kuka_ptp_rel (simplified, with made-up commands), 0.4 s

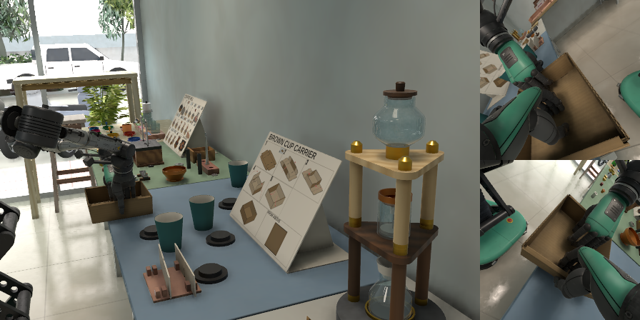R joints 83 39 -103 88 97 -53 -47, 468 -114 29, 0 -27 -96, -2 96 -27, 10, tips 16 43 121, 21 68 124, 4 68 124, -12 68 121, -28 71 109. L joints 36 24 -44 89 65 -70 -49, 456 22 17, 0 -1 -100, -10 100 -1, 26, tips 16 -27 123, 22 -68 124, 4 -69 125, -12 -72 122, -27 -74 110. Torso joints 268. Base. Camera 337 -1595 557, 34 91 -25, 93 -36 -4

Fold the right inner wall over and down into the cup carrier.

R: PTP_REL {A1 0.33, A2 0.25, A3 0.25, A4 0.36, A5 0.11, A6 -0.45, A7 0.14}
R: GRIP(0.0)
R: SET_thumb({thumb_x 0.1, thumb_y 1.3, thumb_z -0.3})
R: SET_index({index_x -0.4, index_y -3.3, index_z -1.1})
R: SET_middle({middle_x 0.9, middle_y -2.9, middle_z 0.0})
R: SET_ring({ring_x 0.0, ring_y -2.9, ring_z -1.0})
R: SET_little({little_x 0.0, little_y -3.5, little_z 0.0})
L: PTP_REL {A1 0.05, A2 0.03, A3 0.05, A4 -0.06, A5 0.08, A6 -0.05, A7 -0.08}
L: GRIP(32.0)
